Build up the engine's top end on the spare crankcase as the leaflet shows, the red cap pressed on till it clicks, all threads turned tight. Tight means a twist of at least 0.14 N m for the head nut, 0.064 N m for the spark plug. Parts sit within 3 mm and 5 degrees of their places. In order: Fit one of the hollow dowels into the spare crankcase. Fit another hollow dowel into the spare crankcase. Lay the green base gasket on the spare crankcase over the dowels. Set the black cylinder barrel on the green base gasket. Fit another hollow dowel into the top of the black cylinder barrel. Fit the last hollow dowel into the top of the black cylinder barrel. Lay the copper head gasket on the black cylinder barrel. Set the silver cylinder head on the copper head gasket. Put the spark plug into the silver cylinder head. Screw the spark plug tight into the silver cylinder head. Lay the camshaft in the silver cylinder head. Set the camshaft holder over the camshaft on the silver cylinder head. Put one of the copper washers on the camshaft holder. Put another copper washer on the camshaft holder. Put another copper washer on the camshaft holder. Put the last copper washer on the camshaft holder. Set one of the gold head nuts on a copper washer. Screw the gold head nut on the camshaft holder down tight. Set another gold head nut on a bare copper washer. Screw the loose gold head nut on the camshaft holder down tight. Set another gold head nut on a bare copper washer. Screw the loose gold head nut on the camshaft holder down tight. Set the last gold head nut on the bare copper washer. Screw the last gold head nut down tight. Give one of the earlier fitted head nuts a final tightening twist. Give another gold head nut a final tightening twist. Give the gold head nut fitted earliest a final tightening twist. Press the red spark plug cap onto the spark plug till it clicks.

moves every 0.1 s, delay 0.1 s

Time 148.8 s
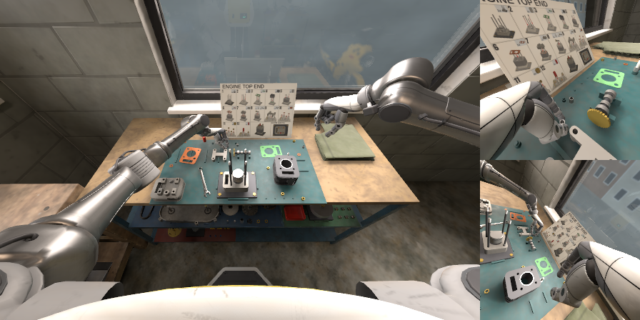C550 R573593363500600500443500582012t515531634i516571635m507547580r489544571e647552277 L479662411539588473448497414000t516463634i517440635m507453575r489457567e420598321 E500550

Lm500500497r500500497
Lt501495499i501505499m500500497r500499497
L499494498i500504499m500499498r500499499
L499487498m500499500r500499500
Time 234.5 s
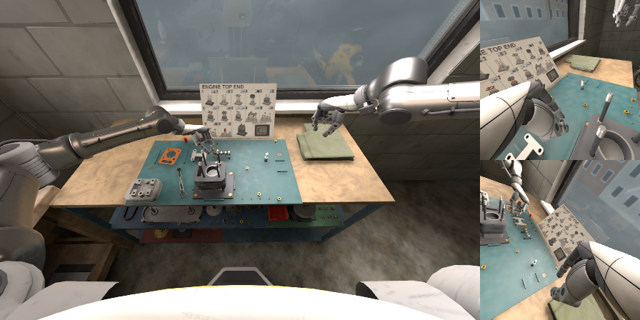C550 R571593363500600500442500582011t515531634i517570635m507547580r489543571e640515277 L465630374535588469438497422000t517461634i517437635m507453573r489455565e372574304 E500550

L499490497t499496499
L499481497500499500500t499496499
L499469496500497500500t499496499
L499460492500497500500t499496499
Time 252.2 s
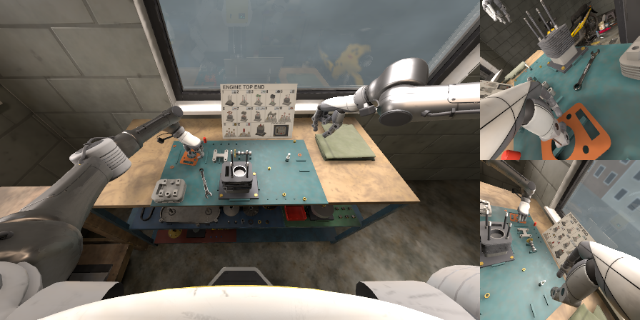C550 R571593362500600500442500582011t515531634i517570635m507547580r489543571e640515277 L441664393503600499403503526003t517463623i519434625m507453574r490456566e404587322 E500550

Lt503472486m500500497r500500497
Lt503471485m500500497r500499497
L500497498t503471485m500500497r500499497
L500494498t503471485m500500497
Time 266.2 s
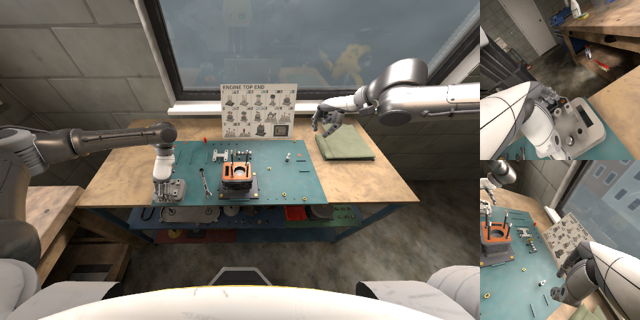C550 R571593363500600500442500582011t515531634i517570635m507547580r489543571e640515278 L421649342493600505500495600104t508515631i525383632m507382632r489382629e373565308 E500550

hold
L499505498
L497511497
L495518497500499499500
L495521497
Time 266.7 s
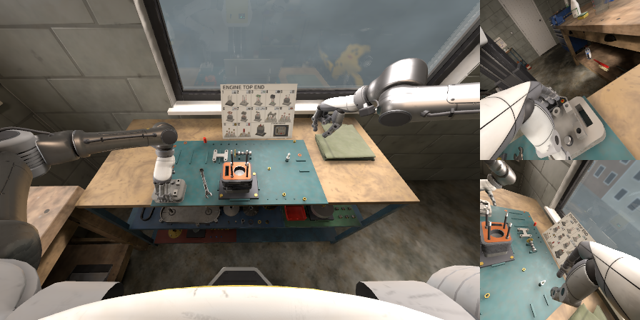C550 R571593363500600500442500582011t515531634i517570635m507547580r489543571e640515278 L420652342493600505500495600104t508515631i525383632m507382632r489382629e373568307 E500550

L496519498
L498513499
L499506499
hold
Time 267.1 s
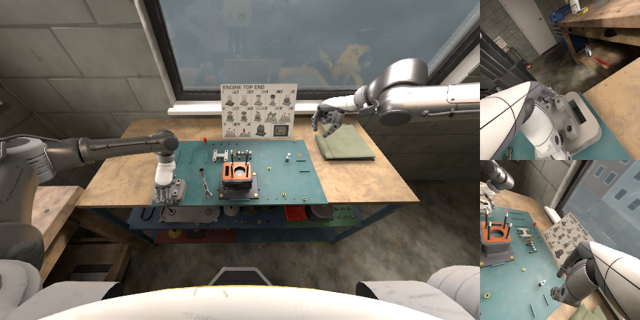C550 R571593363500600500442500582011t515531634i517570635m507547580r489543571e640515278 L419659341494600505499495600104t508515631i525383632m507382632r489382629e373571307 E500550

hold
Lt501495502i500504502m500503502r500504502
Lt501493503i500505503m500505503r500506503
L499500499i500506503
Lt501495502i500506502m500506502r500505501
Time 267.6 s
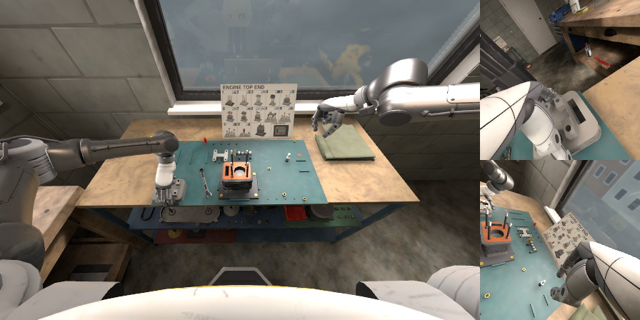C550 R571593363500600500442500582011t515531634i517570635m507547580r489543571e640515278 L419659341493600505499495600104t509511633i525385634m507385635r489386631e373571307 E500550

Lt500501500i500501500m500506500r500505500
hold
Lm500504500r500505500
L500499499t500492502i500503501m500502500r500502500
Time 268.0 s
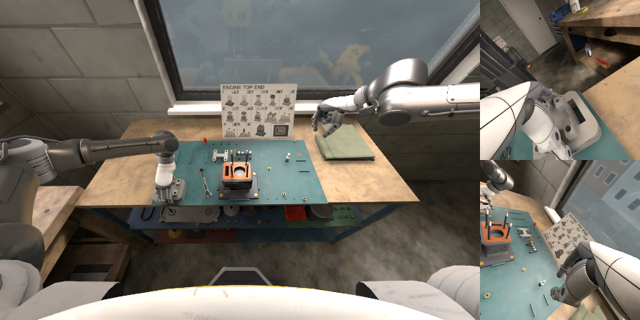C550 R571594363500600500442500582011t515531634i517570635m507547580r489543571e640516278 L419660341493600505499495600104t509511633i525387634m507391635r489391631e373571307 E500550

Lt500474505i499513504m500507501r500504501
Lt501458503i499521504m500511500r500506501
Lt501455502i499524504m500514501r500508501
Lt501455501i499525504m500515500r500507501
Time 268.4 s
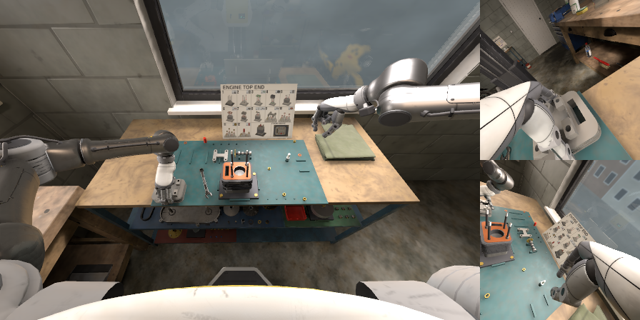C550 R571594363500600500442500582011t515531634i517570635m507547580r489543571e640516278 L419659341493600505499495600101t509507634i525389635m507392635r489392631e373571307 E500550

Lt501456501r500508501
Lt501456501i499522504
Lt500456501
L500497499t500456501
L500492499t500456501
L501483499t500456501
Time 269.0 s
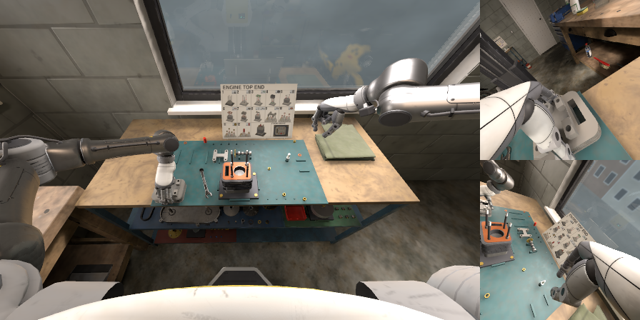C550 R571594362500600500442500582011t515531634i517570635m507547580r489543571e640515277 L419659341493600505499495600099t509506634i525390636m507392635r489392631e373571307 E500550

L504472499t500457501m500515500
L512465500t500457501
L522458501t500457501r500508501
L528457502t500457501e511482515
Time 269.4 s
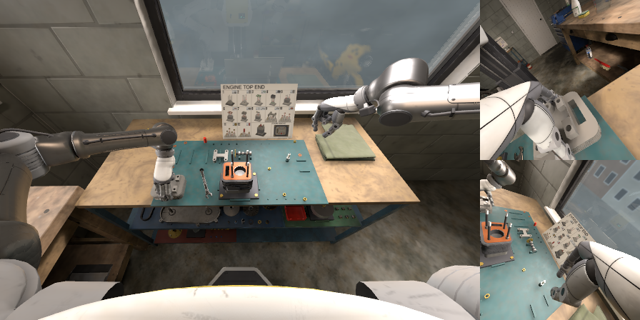C550 R571593362500600500442500582011t515531634i517570635m507547580r489543571e641515277 L424646341493600505499495600099t509506634i525390636m507392635r489392631e373565308 E500550

L530459503t500457501e514482517
L530461503t500457501e516485517
L530460503t499457501e515486515
L529461502500501500500t499457501e517485516
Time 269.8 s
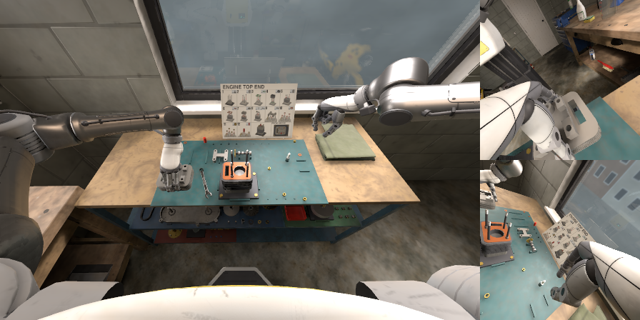C550 R571593362500600500442500582011t515531634i517570635m507547580r489543571e640515277 L436630343493600505499495600099t509506634i525390636m507392635r489392631e378558314 E500550

L529461502t499457501e518485516
L530462502t499457501e519484516
L532463502t499457501e523485517
L533466503t499457501e524486517
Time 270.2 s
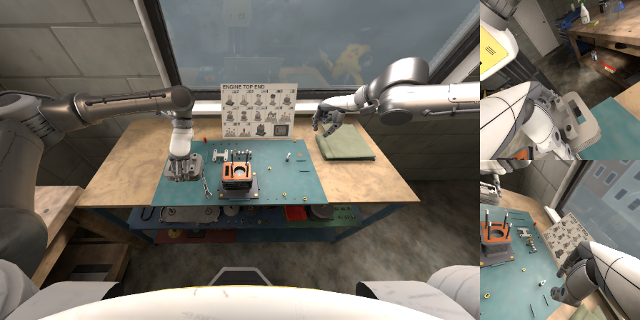C550 R571593362500600500442500582011t515531634i517570635m507547580r489543571e640515277 L449615344493600505500495600099t509506634i525390636m507392636r489392631e386551320 E500550

L535469503t499457501e526488518
L538473503t499457501r501509501e531490519
L540475503t499457501e533491517
L542479503t499457501e536493517
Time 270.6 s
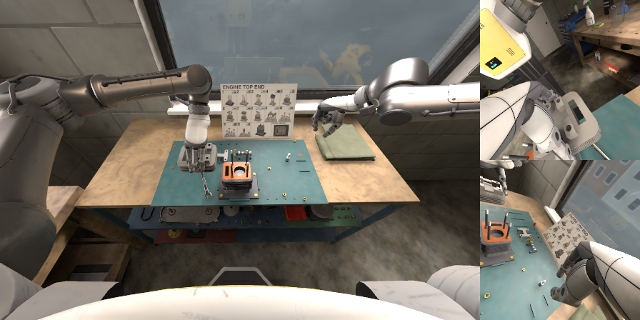C550 R571593362500600500442500582011t515531634i517570635m507547580r489543571e640515277 L465605346492600505500495600099t509506634i526390636m507392636r489392631e398547328 E500550

L543484503t499457501e538495516
L543487503500501499500t499457501e540497515
L543488503t499458501r500509501e541496513
L540490503t498458501e540496511
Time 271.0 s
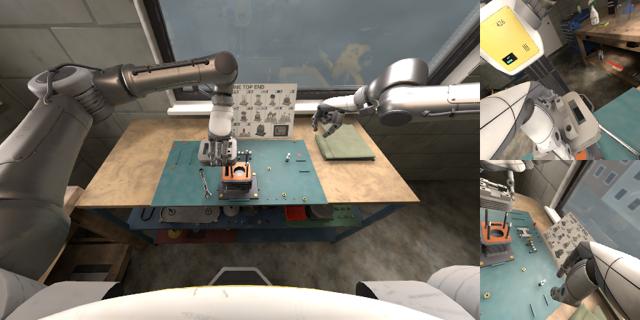C550 R571594362500600500442500582011t515531634i517570635m507547580r489543571e640515277 L484601348493600504501496600099t509506634i526390636m507392636r489392631e415545334 E500550

L534492502t498458501e534500508
L524497501t498458501e525502505
L512504500t498458501i498522504e515503503
L502506499t498458501
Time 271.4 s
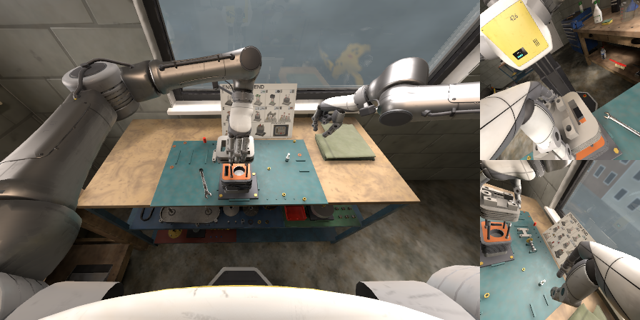C550 R570593362500600500442500582011t515531634i517570635m507547580r489543571e640515277 L495600350492600505501495600099t509506634i526390636m507392636r489392631e425545336 E500550

Lt498458501
Lt498458501
L499496498t498458501
Lt498458501
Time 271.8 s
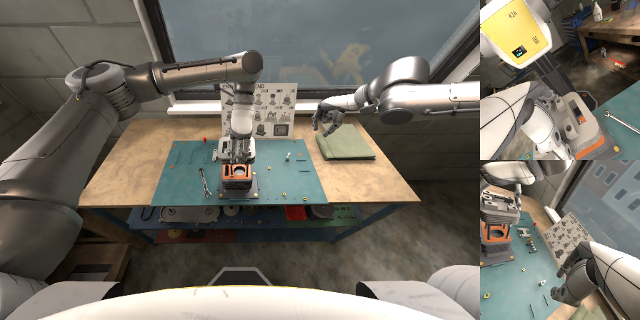C550 R570593362500600500442500582011t515531634i517570635m507547580r489543571e640515277 L495601350493600505501495600099t509506634i525390636m507392636r489392631e425545336 E500550

Lt498458501
L499496498t498458501
L498496498t498458501
Lt498458501
Lt498458501
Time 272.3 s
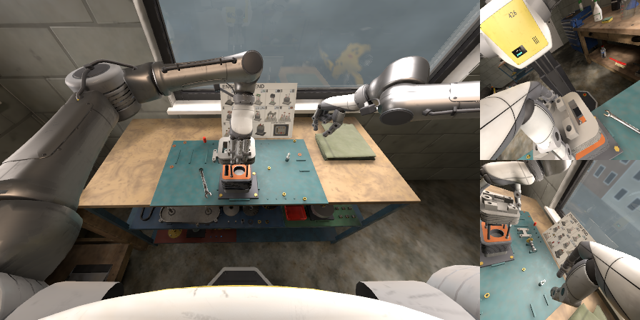C550 R570593362500600500442500582011t515531634i517570635m507547580r489543571e640515277 L495602350493600505501495600099t509506634i525390636m507392636r489392631e425545336 E500550

Lt498458501
Lt498458501
L499496498t497458501
L498497498500500500500t497458501
L497499498499499501500t497458501
L497501498498498502500t497458501
L498502498t497458501
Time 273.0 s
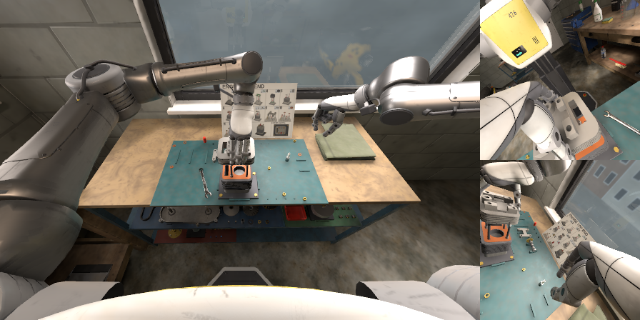C550 R570593362500600500442500582011t515531634i517570635m507547580r489543571e640515277 L494602350492600504500496600099t509506634i525390636m507392636r489392631e425546336 E500550

Lt497458501
L499497499500499500500t497458501
Lt497458501
Lt497458501i498522504m500515500
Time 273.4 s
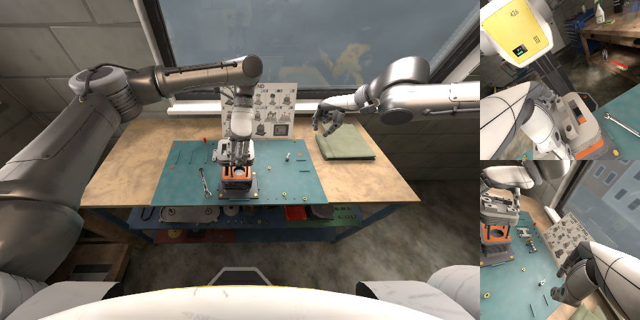C550 R570593362500600500442500582011t515531634i517570635m507547580r489543571e640515277 L494604350490600502498497600099t509506634i525390636m507392636r489392631e425547336 E500550

Lt497458501
L499497498t497458501r501509501
L499499498t497458501
L499501498t497458501
L499501498t497458501
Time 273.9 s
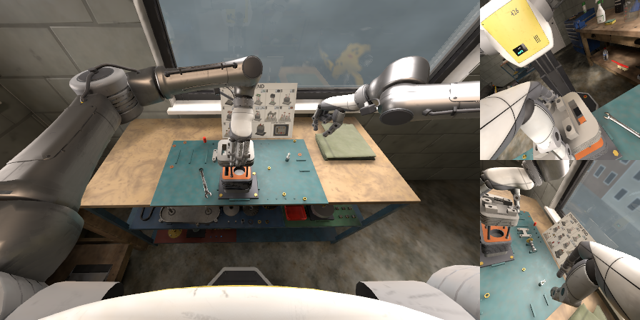C550 R570593362500600500442500582011t515531634i517570635m507547580r489543571e640515277 L494605350490600503498497600099t509506634i525390636m507392636r489392631e425547336 E500550

L499501498t497458501
L499501498t496458501
Lt496459501
L499497498t496459501
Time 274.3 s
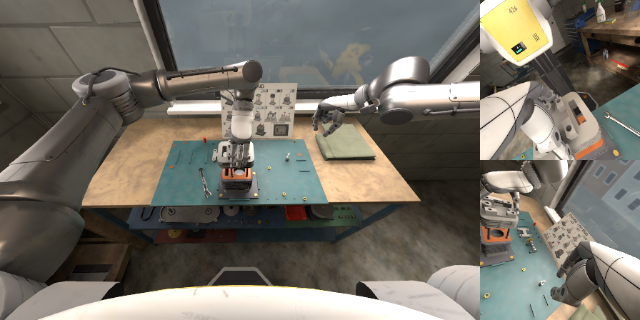C550 R570593362500600500442500582011t515531634i517570635m507547580r489543571e640515277 L494607349490600502498497600099t509507634i525390636m507392636r489392631e426549336 E500550

Lt496459501
Lt496458501
L499497498t496458501
L499501498t496458501
L499507498t496458501
L499513498t496459501
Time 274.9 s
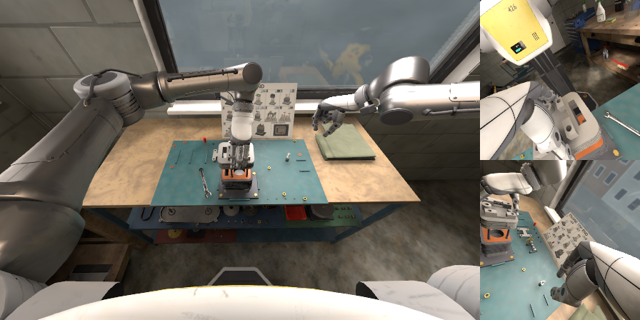C550 R570593362500600500442500582011t515531634i517570635m507547580r489543571e640515277 L494609349490600503498497600099t509507634i525390636m507393636r489392631e426550336 E500550

L499518498t496459501
L499520498t496459501i498521504e505513500
L499519498t496459501e505511500
L499515499t496458501e505509500
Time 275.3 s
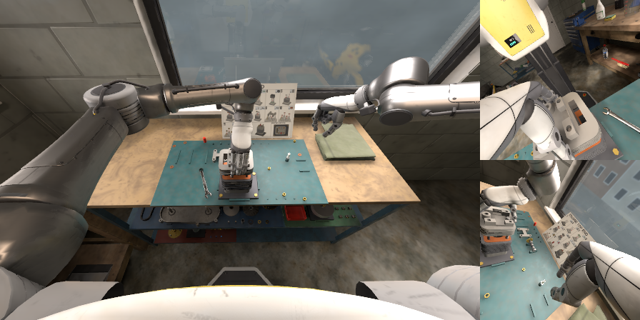C550 R570593362500600500442500582011t515531634i517570635m507547580r489543571e640515277 L494620349490599502498497600099t509507634i525390636m507393636r489393632e426556336 E500550

L499511498t496458501m500514500e504509500
L499503498t496458501e505504501
Lt496458501e504501501
Lt496458501
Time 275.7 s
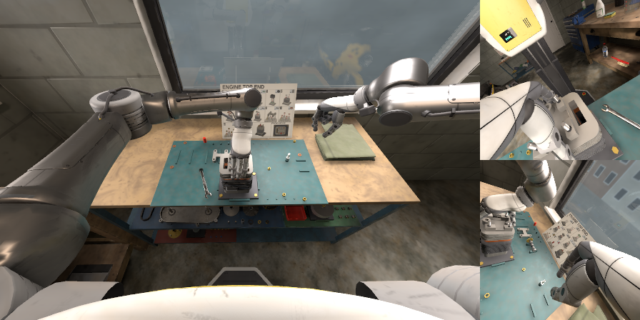C550 R570593362500600500442500582011t515531634i517570635m507547580r489543571e640515277 L494624349490599502498497600099t509507634i525390636m507393636r489393632e427559336 E500550

Lt496458501
Lt496458501
L499498499t496458501
L499500499t496458501
L499501498t496458501
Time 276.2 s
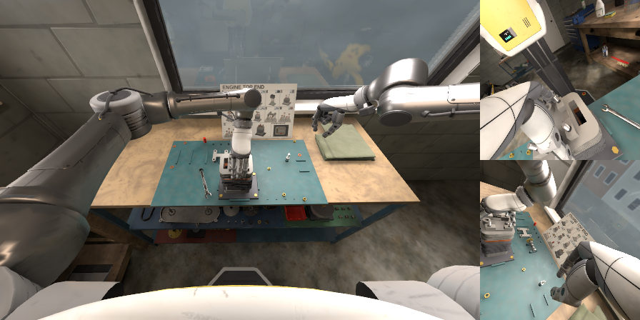C550 R570594362500600500442500582011t515531634i517570635m507547580r489543571e640515277 L494624350490600502498497600099t509507634i525390636m507393636r489393632e427559336 E500550

L499501498t496458501
L499501498t496458501i498520503
L499501498t496458501
L499500498t496458501
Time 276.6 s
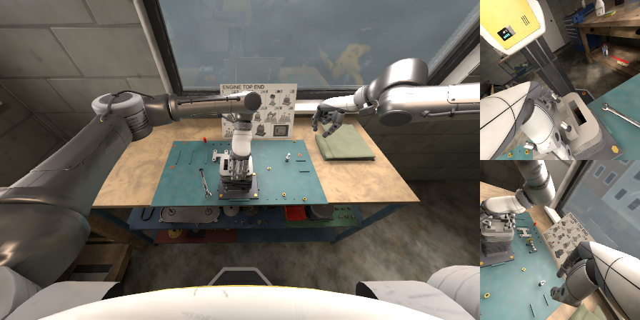C550 R570594362500600500442500582011t515531634i517570635m507547580r489543571e640515277 L494627349490600502498497600099t509507634i525391636m507393636r489393632e427561335 E500550

L499500499t495458501r500509501
L499501499t495458501i499518503
L499501499t495458501
L499502498t495458501
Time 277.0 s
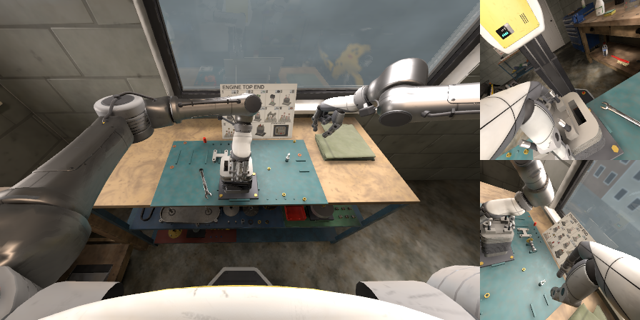C550 R570594362500600500442500582011t515531634i517570635m507547580r489543571e640515277 L494628350491600502498498600098t509507634i525392636m507393636r489393632e427562335 E500550

L499496499t495458501
Lt495458501
Lt495458501
L499496498t495458501
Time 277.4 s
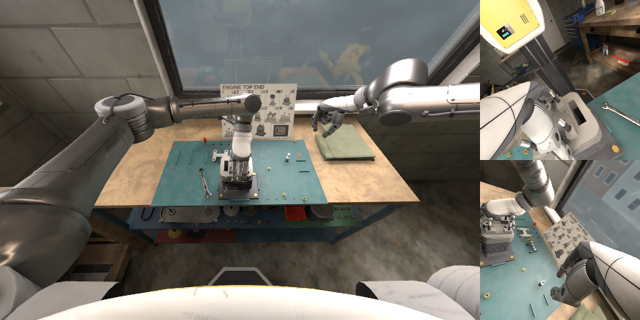C550 R570594362500600500442500582011t515531634i517570635m507547580r489543571e640515277 L494628350491600502498498600098t509507634i525392636m507393636r489393632e427562335 E500550

Lt495458501
Lt495458501
Lt495460501i499517503
L498500498t497481503i499508502m500507501r500504501
Lt500501500i500501500m500500501r500499500
Li500499500m500499500
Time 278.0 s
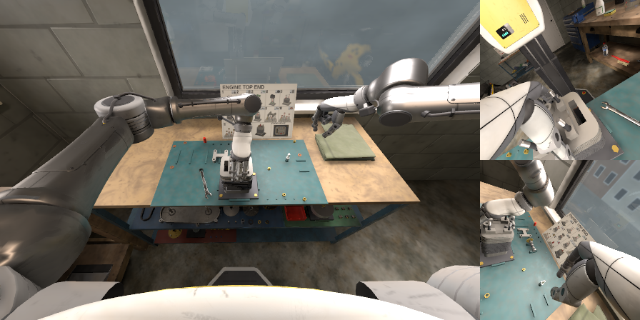C550 R570594362500600500442500582011t515531634i517570635m507547580r489543571e640515277 L494628350491600502498498600100t509508633i525391636m507393636r489393632e427562335 E500550

Lr500499500
Lt500498501i500499500m500499500r500499500
Lt500499500i500499500m500498500r500498500
Lt500502499i500496498m500495499r500496500
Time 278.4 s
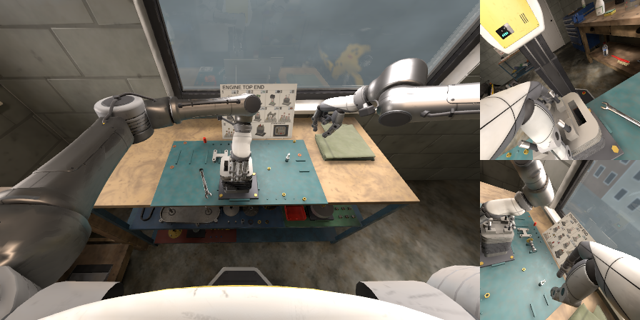C550 R570594362500600500442500582011t515531634i517570635m507547580r489543571e640515277 L494628350491600502498498600104t509511633i525389635m507391636r489391632e427562336 E500550

Lt500502498i500495497m500496499
Li500494497
Li501494497
Lt498510496i500504501m500503500
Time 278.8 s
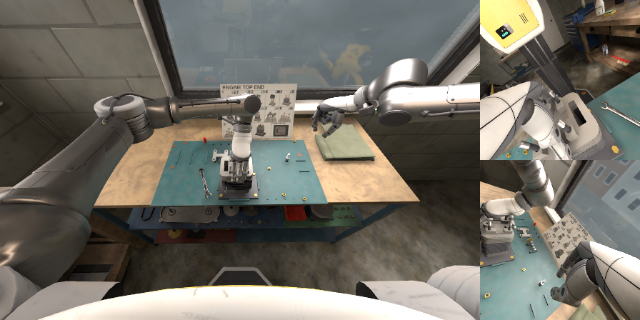C550 R570594362500600500442500582011t515531634i517570635m507547580r489543571e640515278 L494628350491600502498497600104t508514630i525387634m507387635r489388632e427562336 E500550

L499499499t498510497i500506502r500503500
L499495499t498508497r500505500
L499490500t498503498
L499482500t499500500i500502501r500503500
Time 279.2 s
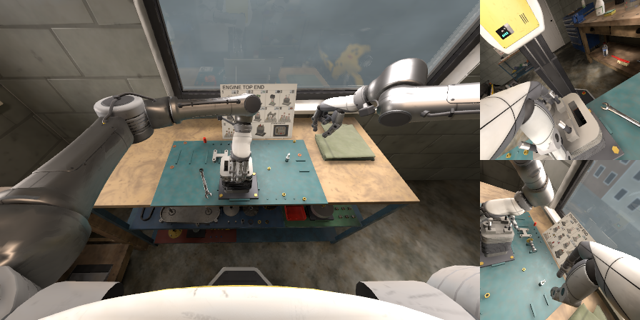C550 R570594363500600500442500582011t515531634i517570635m507547580r489543571e640515278 L494627350491600502498497600104t507524627i525391636m507390635r489391632e427561336 E500550

L499474499t499498501i500502501m500501501
L499474499t499497502i500502501m500502501
L499480498t499495502i500499499m500498499r500491498
L499487498t501490504i500492497m500494498
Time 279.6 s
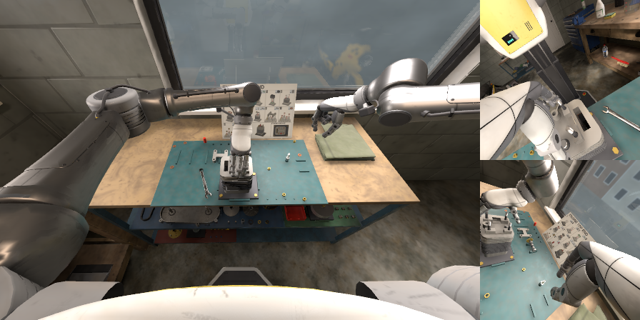C550 R570594362500600500442500582011t515531634i517570635m507547580r489543571e640515277 L494618350491600503498497600104t507522629i525394637m507391636r489393632e426556336 E500550

Lt501492503i500491497
hold
hold
R498500499t500499500i500501500 L498499499
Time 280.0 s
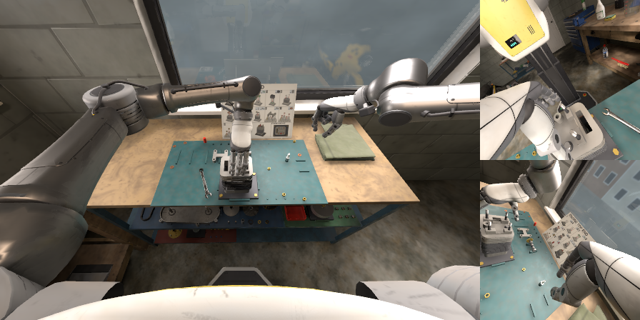C550 R570594362500600500442500582011t515531634i517570635m507547580r489543571e640515277 L494616350491600503498497600104t508513632i525385634m507385634r489384630e426555336 E500550

R498506502t500498500 L495495500500495500500
R497515507500501500500 L490490501500488500500e486493498
R495528514500502500500 L482484503500478499500e472490495
R493539520500502500500 L475479505500470499500
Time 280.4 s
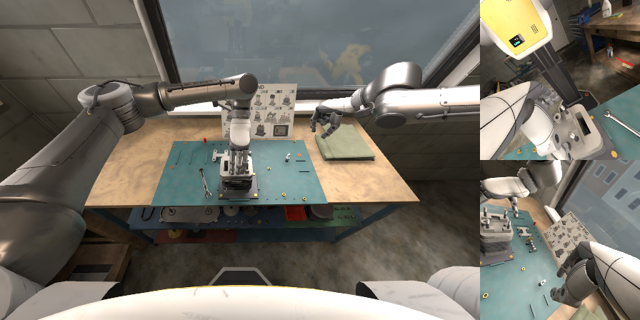C550 R570598365500600500443500582013t515530634i517571635m507547580r489543571e638518283 L492613350490600502486497599104t508513632i525385634m507385634r489384630e418553335 E500550

R491548524501503500500 L469477506500464498500
R491552526501503500500 L466477506500461498500e444486480
R492554526501503500500 L464479506500460498500e443484474
R493553526501503500500 L463482506500459498500e444485469
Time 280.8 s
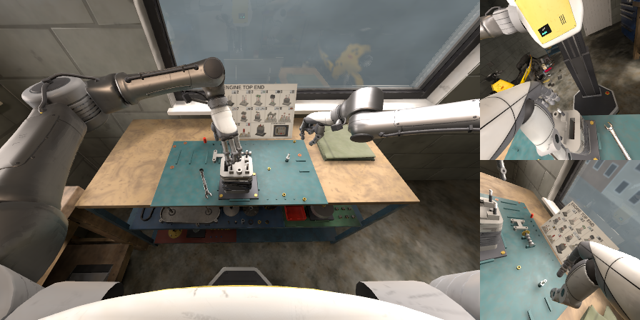C550 R567619376500600499446501584013t515529634i517571635m507547580r489543571e634532297 L479604353492600498437497578104t508513632i525385634m507385634r489384630e396546326 E500550

R493550525502503500500 L461486506501459498500
R493544523502503500500 L459490507501459498500
R495533516 L458494507501460498500
R497522510 L457496507502460499500e459486458
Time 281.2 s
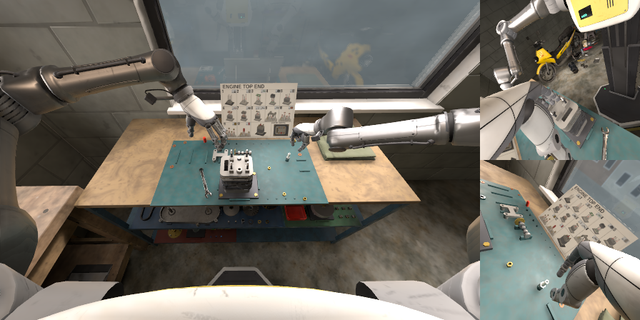C550 R565639386500600499449501586013t515529634i517571635m507547580r489543571e628547306 L463598356497600496404498528104t508513632i525385634m507385634r489384630e373540310 E500550

R499510505501501500500 L457497506502460500500e464483457
L458495506502460500500e470485459
L458495507502460500500e474486459
L459493507502460500500
